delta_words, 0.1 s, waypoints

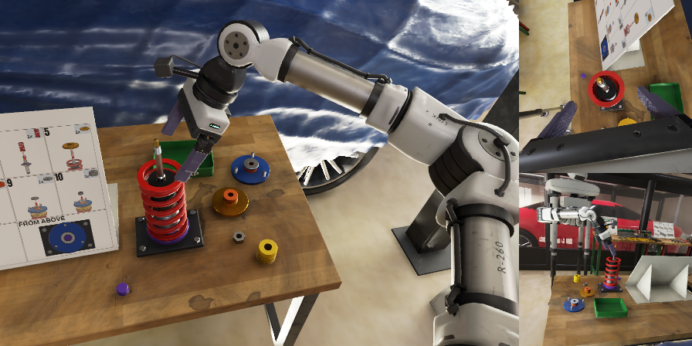R -103 456 471, -48 86 -17, -35 -1 94, 110. Camera 1446, 7 73 68, 99 -10 0

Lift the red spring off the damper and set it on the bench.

R left 3 down 6 near 1 tipright 1 close 11
